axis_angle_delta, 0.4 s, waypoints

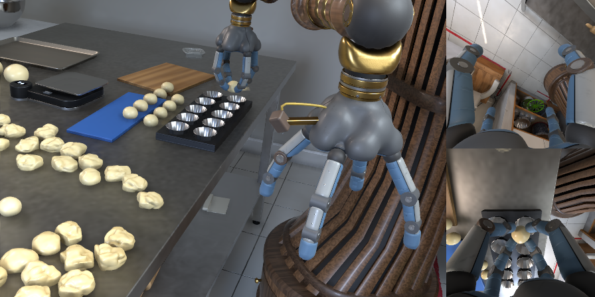R 437 -162 76, 1 0 -100, -21 98 0, 35, tips 0 -28 178, 27 0 178, 0 27 178, -26 0 178. L 532 677 165, 0 0 -100, 71 -71 0, 195, tips 0 110 179, 110 0 179, 0 -110 179, -110 0 179. Base. Camera 887 1231 543, -27 -86 -42, -96 26 9

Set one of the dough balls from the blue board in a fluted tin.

right position: -1.1 0.7 -2.3; rotation: 0.28 0.95 0.14 0.5; gripper: 3.3; thumb: 0.0 0.1 0.0; index: -0.1 0.0 0.0; middle: 0.0 -0.1 -0.1; ring: 0.1 0.0 0.0
left position: 0.0 0.0 0.0
base: 0.0 0.0 0.0
